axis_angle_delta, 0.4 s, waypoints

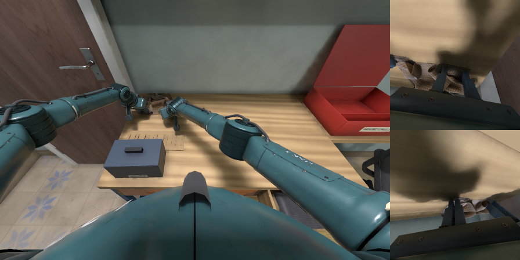R 665 142 797, 60 36 -71, -51 86 1, 3. L 689 283 797, 47 -9 -88, 19 98 0, 36. Base. Head 0 49. Camera 107 0 1297, 66 0 -75, 0 -100 0

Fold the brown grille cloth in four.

right position: 0.0 -0.2 -0.2; rotation: -0.41 0.87 -0.27 0.3; gripper: 0.7
left position: -0.1 0.0 -0.2; rotation: 0.31 0.95 -0.05 0.3; gripper: 3.6
base: 0.0 0.0 0.0
head: 0.7 -0.6
